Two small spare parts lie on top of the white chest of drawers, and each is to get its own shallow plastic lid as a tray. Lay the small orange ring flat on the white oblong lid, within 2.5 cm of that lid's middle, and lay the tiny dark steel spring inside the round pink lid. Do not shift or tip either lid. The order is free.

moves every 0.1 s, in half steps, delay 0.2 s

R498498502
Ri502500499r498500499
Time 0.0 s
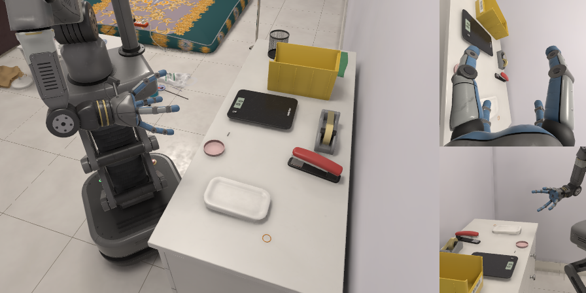C546 R466617401591514540542458419126t500427623i572500623m500572623r428500623e409548406

Ri509500496r491500496
Ri512500494r488500494
Ri520500487r480500487
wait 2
Ri506500496r494500496
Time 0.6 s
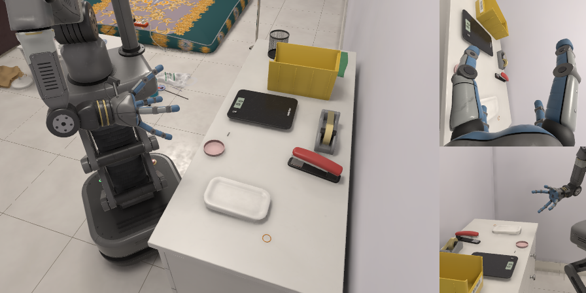C546 R466618401591514540542459419126t500427623i588500615m500572623r412500615e409548406

hold
R498498500
R511496484496504503500
R533492459494512509500i501500499r499500499
R550490440491518516500
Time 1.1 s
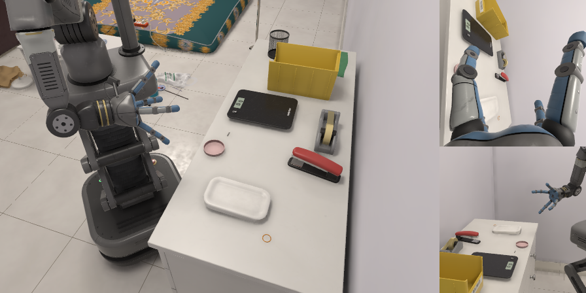C546 R466618400591514540542459419126t500427623i595500609m500572623r405500609e409548406

R557488431487522521500
R558486429488526523500
R555486431487528521500
R551486436487528521500
R552486438487530521500
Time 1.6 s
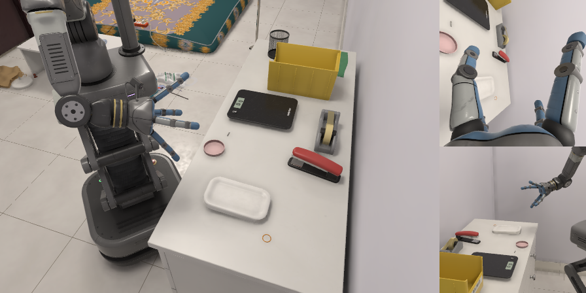C546 R480616382592533521534457416126t500427623i595500610m500572623r405500610e414544411

R550486438487530519500
R548486440487530517500
R548486440487532517500
R548486440486534515500
R550488440486534513500
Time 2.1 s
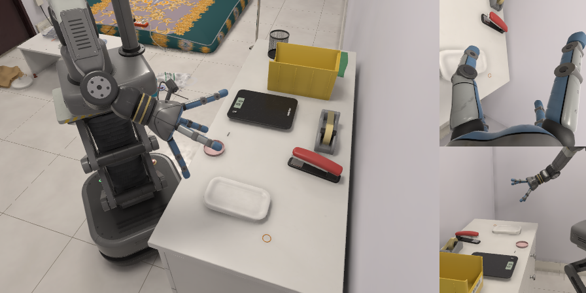C546 R494614364586551493521453414126t500427623i595500610m500572623r405500610e420542416

R552490440486532513500
R554488437484532511500
R553488435483532509500
R547490443485528505500
R535492455488520502500
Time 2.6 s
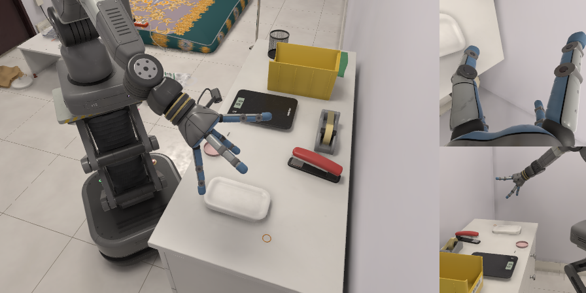C546 R508613346572558462502443418126t500427623i595500610m500572623r405500610e430546417

R528492464492516501500
R525494469492514501500
R525494469492512501500
R528498464492512499500
R533504459492512499500
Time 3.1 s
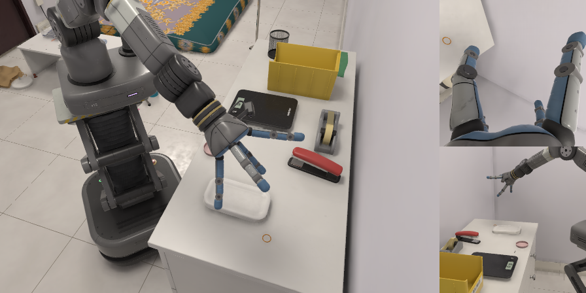C546 R517612335563556445491435424126t500427623i595500610m500572623r405500610e438555415

R527506467494510499500
R509502484
hold
hold
hold
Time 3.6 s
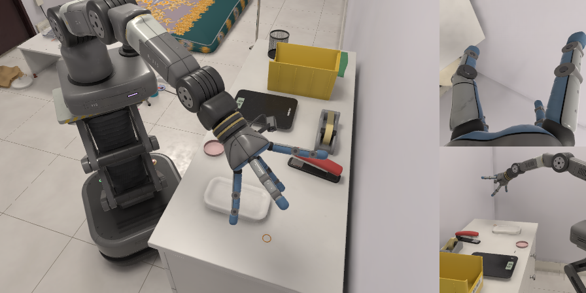C546 R523613326558553438486432428126t500427623i595500610m500572623r405500610e444569411

hold
hold
R494496501
hold
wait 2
R496498501
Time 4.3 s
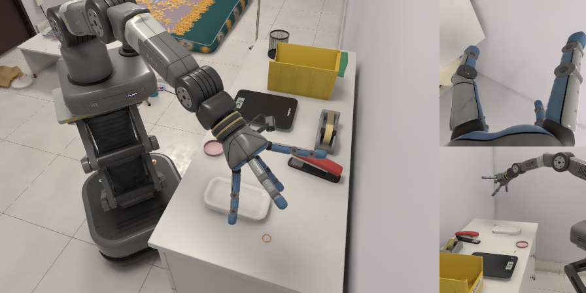C546 R523613327558553438486432428126t500427623i595500610m500572623r405500610e444568411

R496508501e500514500
R498522500e502530500
R498536502e502540500
R498544502e502542500
R496542503e502542500
R496538501e500542500
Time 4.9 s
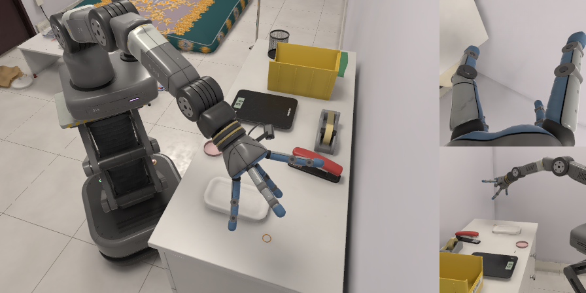C546 R523619327558553438486432428126t500427623i595500610m500572623r405500610e444573411

R496538501e500544500
R496538501e500544500
R498540500e502546500
R498536500e502542500
R496534503e500538500
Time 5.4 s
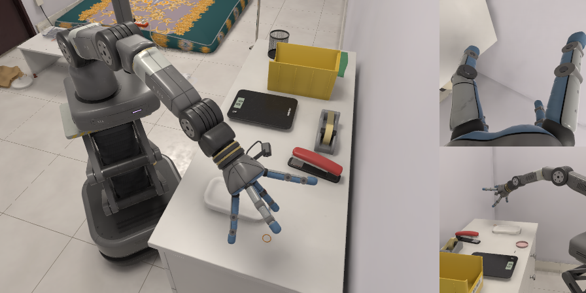C546 R523630327558553438486432428126t500427623i595500610m500572623r405500610e444585411

R496536503e500542502
R498540500e502548500
R498538500e502544500
R496534501e500540500
R496524503e500538502
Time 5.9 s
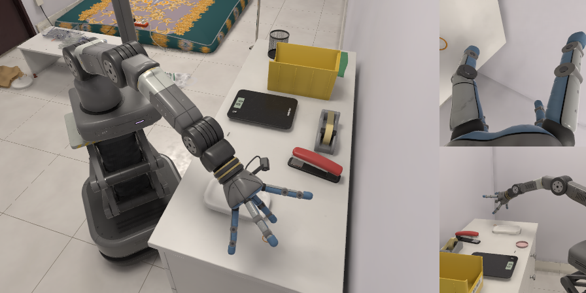C546 R523643327558553438486432428126t500427623i595500610m500572623r405500610e444596411

R498512502
R498500500
hold
hold
hold
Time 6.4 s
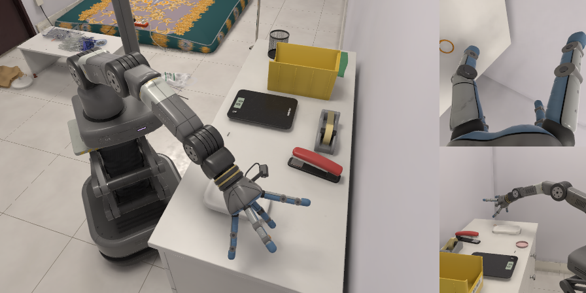C546 R523647327558553438486432428126t500427623i595500610m500572623r405500610e444603411

hold
R492518501
R488538502
R486546502
R486546502
R490536502
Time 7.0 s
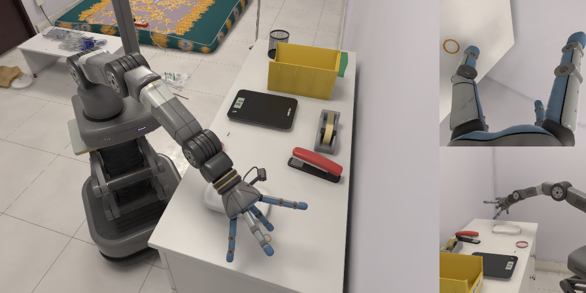C546 R522652327558553438486432428126t500427623i595500610m500572623r405500610e444604411

R496522501
R498512500
R498506500
hold
hold
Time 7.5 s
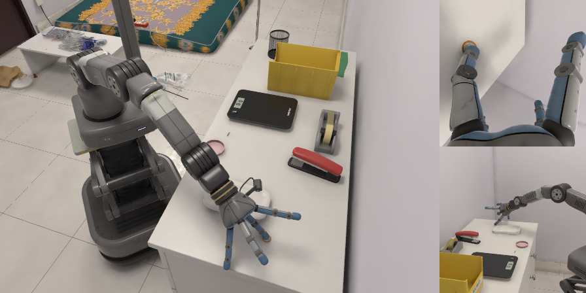C546 R520660327558553438486432428126t500427623i595500610m500572623r405500610e444606410

R496500501500500502500
R488502502503502504500
R478502504505502505500
R468502504508502509500t500498499
R462502505510504510500t500497499
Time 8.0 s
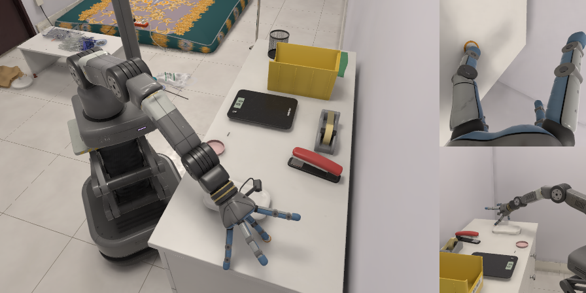C546 R520661327557554439486433427126t500429624i595500610m500572623r405500610e444606410

R460502505510504512500t500496499
R458502505512504512500
R458502504512504512500t500496498
R458504505512504510500t500496498
R460502505510502510500
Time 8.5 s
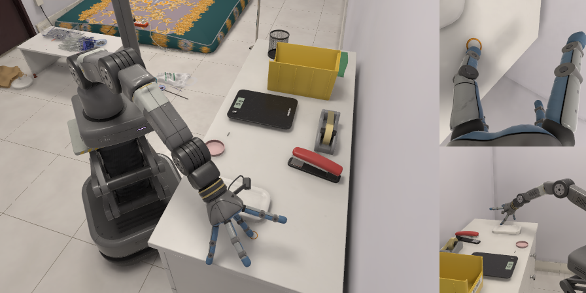C546 R510662329550565442489439422126t500429624i595500610m500572623r405500610e441600410

R458502505510502512500
R458502505512504512500
R458502505512504510500
R458502505510504510500
R458502505510504510500
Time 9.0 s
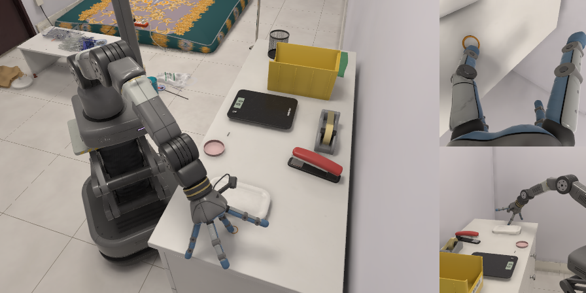C546 R500663330541575449492447415126t500427623i595500610m500572623r405500610e437595410

R460502505512506510500
R458502505512506510500
R458502505512504508500t500500499
R458502505512504508500t500501500
R459502507512504508500
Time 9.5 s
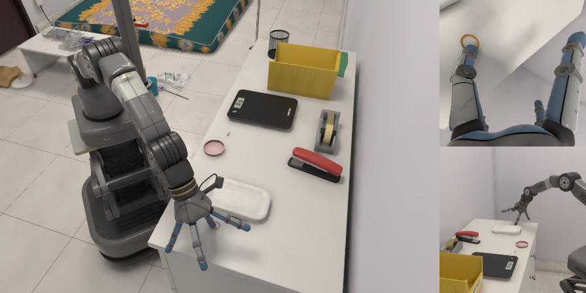C546 R489664332532584456492456410126t500425622i595500610m500572623r405500610e434592410

R457504508512506508500t500501501
R457506508512506508500t500501501
R458508505512506508500
R464506504509504506500
R472504505505504505500
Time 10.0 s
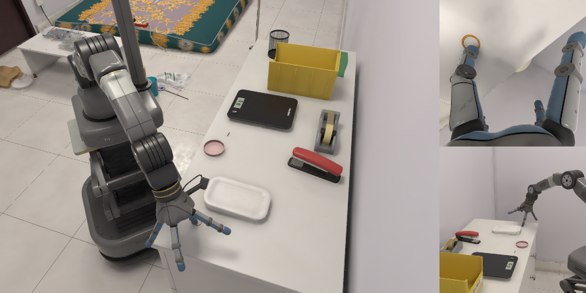C546 R477666334524590465491466406126t500427623i595500610m500572623r405500610e430590409

R483502505
hold
hold
hold
R500478510t500510500m500488500
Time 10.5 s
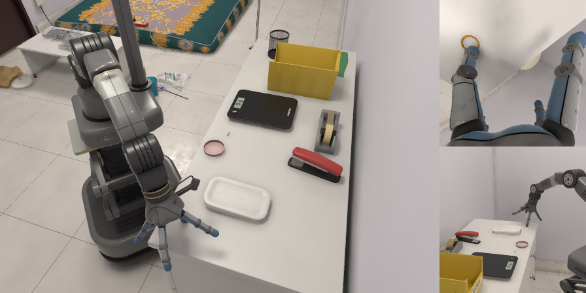C546 R471667335519593469489470405126t500427623i595500610m500572623r405500610e429589409

R502462522502500500500t500512500
R506468533511504504500t500511499m500490499
R509486539522508508500t500508499m500490499
R511496537526512511500t500506500m500489500
R508504535526514511500t500505500m500488500
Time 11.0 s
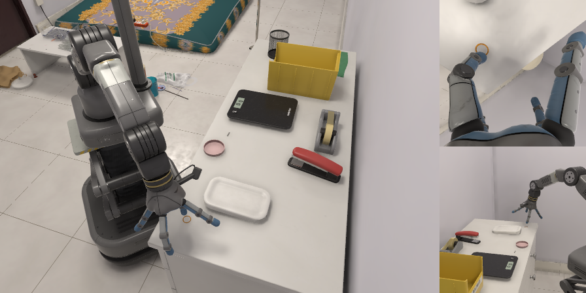C546 R472662340518594472488474404108t500439623i595500610m500560623r405500610e428586411

R506512533525512514500t500506500m500488499
R506520531525512514500t500507500m500488496
R505526526518510511500t500508500m500488492
R503530518512506508500t500508500m500486489
R500518510507504505500t500508498m500488492
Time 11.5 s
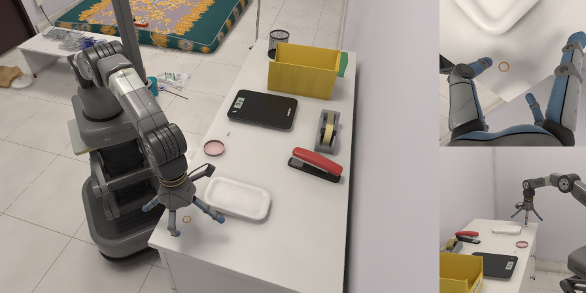C546 R475665350503600495477496403078t500450623i595500610m500541621r405500610e434594408

Rt500508496m500489496
Rt500510493m500497499
R498498500t500512490m500496499
Rt500511492
Rt500508496
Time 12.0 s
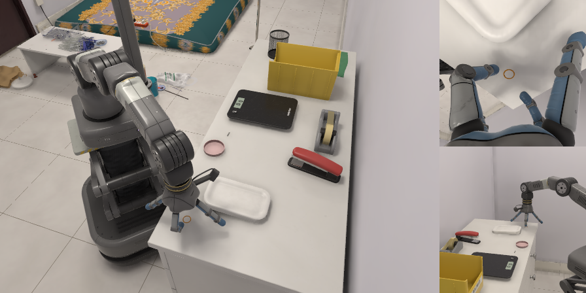C546 R475669352500600500475500403050t500463619i595500610m500526612r405500610e436599407

Rt500504500i501500499m500498499r499500499
Rt500501501i499500500m500489495r501500500
Rt500498499i501500499m500500501r499500499
R496502503t500502499i503500497r497500497
R497512507500506498500i503500497m500505502r497500497
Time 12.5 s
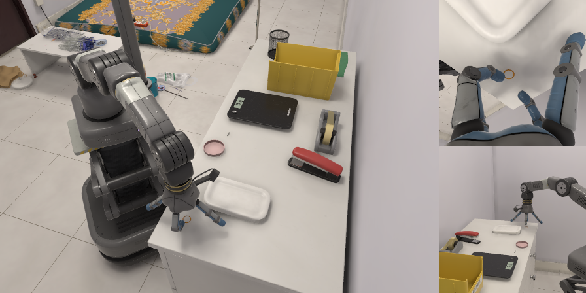C546 R475669352500600500475500403034t500474612i594500610m500522610r406500610e436599407

R497520509500510498500i503500497r497500497
R498524511500510500500i502500498r498500498
R497522509500508500500i502500498r498500498
R497516507
R498510502i502500498r498500498
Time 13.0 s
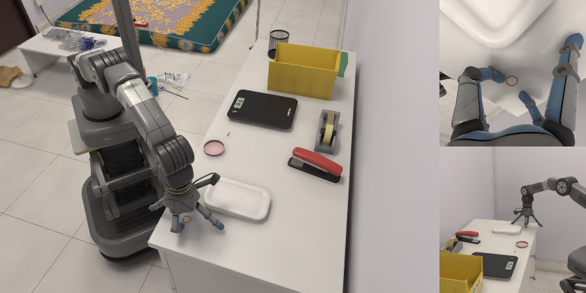C546 R475674354500600500469499405034t500476611i593500611m500524611r407500611e436598408

R498506500i502500498r498500498
Ri504500496r498500498
Rr498500498
R498504500500502500500m500500501
Rt500499502
hold
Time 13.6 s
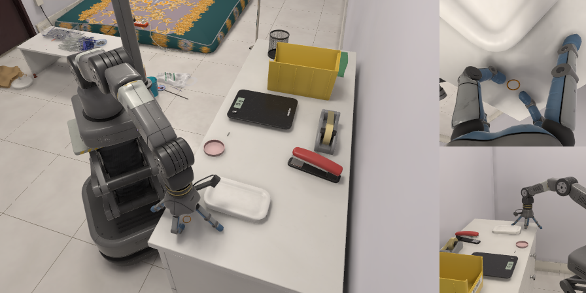C546 R475675354500600499468500405034t500477610i592500612m500524610r409500613e436599408

Rt500504501m500496501r494500495
R498502500
Rm500495501
R498500500t500503501m500495501
hold
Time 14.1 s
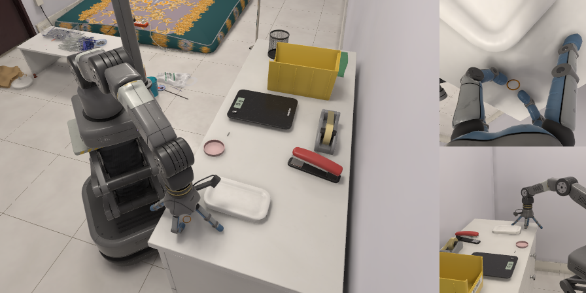C546 R475675354500600499467500406028t500480610i592500612m500521611r407500611e436598408

Rt500503500m500495500
Rt500503500m500495500
R498500500t500504500m500495500
Rt500499501m500499500
Rt500501499i503500497m500497498r501500501
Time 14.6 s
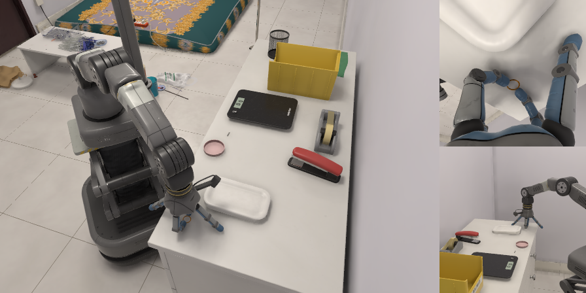C546 R475675354500600499467499406017t500484611i592500612m500514611r404500609e436598408

R498500500i501500500m500496497r503500503
Rt500503499i499500501m500495498r505500504
Ri498500501r505500504
Ri497500502m500496498r504500503
Ri497500502r505500503
R498494500i495500503r505500503
R498488502i495500504r505500503
R501476504i495500503r504500503
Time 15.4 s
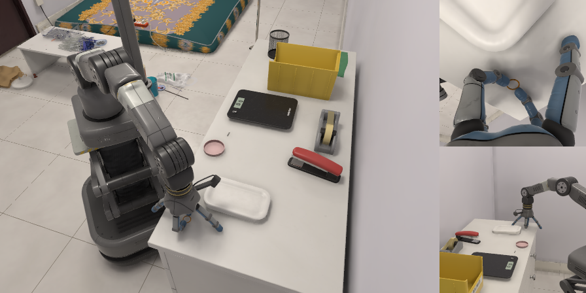C546 R475675354500600499467499406017t500484611i590500614m500514611r412500615e436598408

R507458507498506498500
R518444511495520493500i499500500
R533442516491540485500i499500501
R545446522489556482500
R549456526493564481500
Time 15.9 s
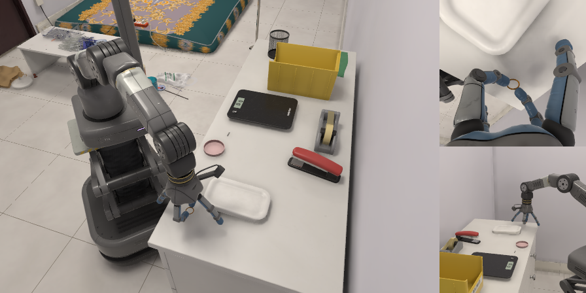C546 R477667355502600497461498408016t500484611i584500617m500514611r416500618e436594410

R553466525498566480500
R555476525505566483500t500503498i501500499m500495498r500500499
R560484528510566486500
R564496529513568492500
R562510527515560495500i499500500
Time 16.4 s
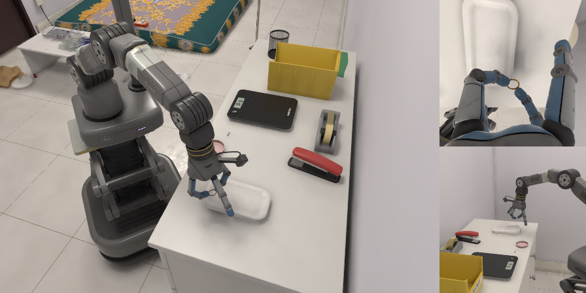C546 R493657361513598487413505451016t500484611i584500618m500514611r418500618e439588417

R551528521512544498500
R533534516508526501500
R514520510504512499500
hold
hold
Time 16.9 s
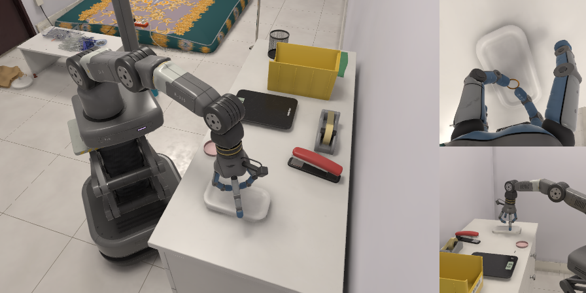C546 R507662367510599492401509491016t500484611i583500618m500514612r417500617e449603417

hold
hold
R498510498
R498522498500500502500
R498526498
R498522500
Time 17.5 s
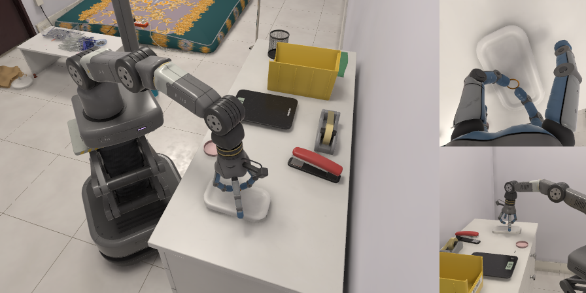C546 R507663367511599492401510491016t500484611i583500618m500514612r417500617e449604416

R498514500500502500500
R498506500t500502499m500496498r500500501
Rt500501499m500499499r500500501
Rt500499500m500501500r501500500
Rt500496500m500504500r501500500
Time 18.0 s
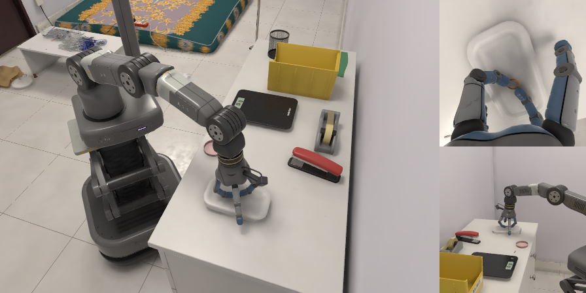C546 R507669367509599492401509492016t500484611i583500618m500514612r417500617e450607416

Rm500504500
Rt500498500i506500496m500505500r493500496
Ri510500494m500503500r491500495
Ri510500493r491500494
Ri507500494r493500494
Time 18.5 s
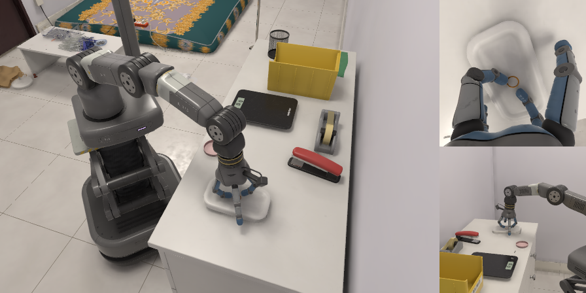C546 R507669367509599492401509492023t500481611i583500618m500517612r417500618e450607416

hold
Rr498500498
hold
Rr498500498
R497494505
R498480523
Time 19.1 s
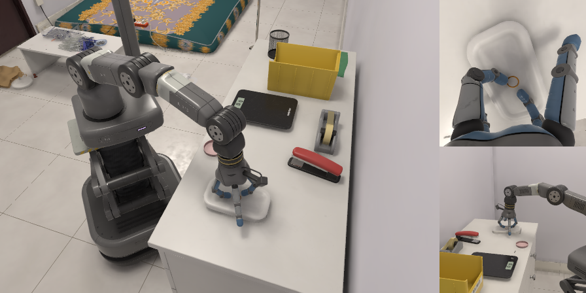C546 R507669367509599492401509492025t500481611i592500613m500519612r409500613e450607416

R496466543499498496500r496500497
R494466558494494491500
R493476564489492486500
R492482570487490482500r497500497
R491484587489488482500r497500497
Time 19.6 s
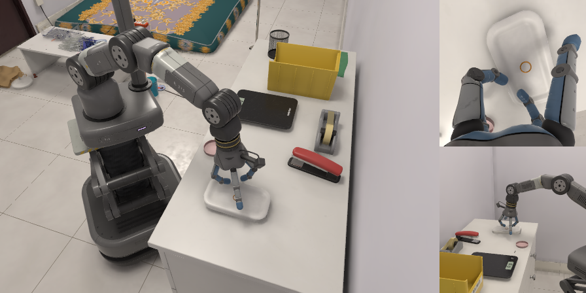C546 R507663376514598489401513489025t500481611i591500613m500519612r408500612e447593422

R490488601491484483500r497500497
R491492607497482492500r498500498
R493496607503480504500
R494500603509480517500
R493502597515482526500r498500498
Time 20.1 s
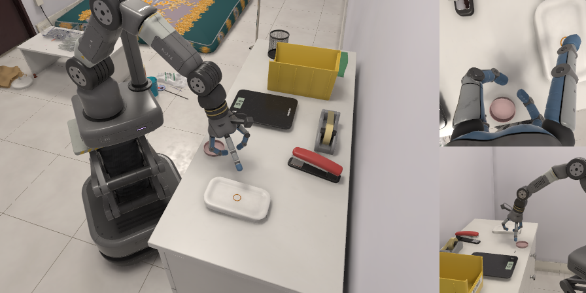C546 R506660401528595484406524474025t500481611i591500613m500519612r408500612e438573437

R494504592516484530500r498500498
R497508584514488532500
R496518570511492526500
R498524555507494519500
R497516531504496509500r496500497
